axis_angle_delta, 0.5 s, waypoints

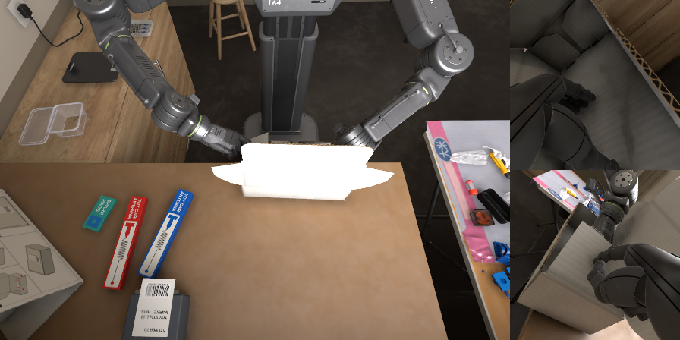R 485 -170 940, 3 19 -98, 21 96 19, 0, tips 27 66 80, 25 91 102, 4 33 54, -8 32 49, -19 32 45. L 508 23 844, 1 -1 -100, -12 99 -1, 81, tips 13 10 103, 18 -88 105, 3 -89 105, -11 -90 102, -24 -88 86. Base. Camera 857 -87 1560, -45 -4 -89, -2 100 -3

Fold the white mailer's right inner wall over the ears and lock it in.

right position: 0.2 0.1 -0.2; rotation: -0.10 -0.28 0.95 1.0; thumb: 0.0 0.0 0.0; index: 0.0 0.1 0.0; middle: 0.0 0.0 0.1; ring: 0.0 0.0 0.1; little: 0.0 0.0 0.0
left position: -0.2 0.3 -0.7; rotation: 0.92 0.39 -0.05 1.9; gripper: 7.1; thumb: 0.0 0.0 0.0; index: 0.0 -0.2 0.0; middle: 0.1 1.1 0.3; ring: 0.0 0.0 0.0; little: 0.0 0.0 0.0
base: 0.0 0.0 0.0
